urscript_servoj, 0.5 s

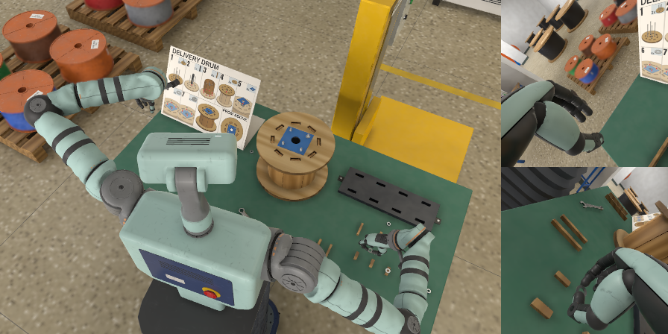R joints -11 62 3 95 -107 94 65, 288 -436 52, 0 2 -100, 18 98 2, 4, tips 15 26 91, 15 49 92, 5 37 57. L joints 101 93 -86 125 122 -128 161, 398 375 348, 0 0 -100, -41 -91 0, 27, tips 13 -20 104, 18 -59 105, 3 -59 105. Torso joints 345. Base. Camera -332 -259 1289, 54 21 -82, 34 -94 -1
servoj([-0.1884, 1.0894, 0.0579, 1.6537, -1.8735, 1.6384, 1.1355]) # right
rq_move(242) # right
set_thumb([0.015, 0.026, 0.091]) # right
set_index([0.015, 0.049, 0.092]) # right
set_middle([0.005, 0.037, 0.057]) # right
servoj([1.7548, 1.6204, -1.4941, 2.1851, 2.1350, -2.2358, 2.8061]) # left
rq_move(171) # left
set_thumb([0.013, -0.020, 0.104]) # left
set_index([0.018, -0.059, 0.105]) # left
set_middle([0.003, -0.059, 0.105]) # left
set_torso([0.345])
set_base([0.000, 0.000, 0.0000])

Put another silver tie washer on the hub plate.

servoj([-0.1021, 1.0919, 0.0287, 1.7295, -1.8994, 1.6476, 1.2740]) # right
rq_move(252) # right
set_thumb([0.015, 0.028, 0.090]) # right
set_index([0.015, 0.048, 0.090]) # right
set_middle([0.005, 0.037, 0.058]) # right
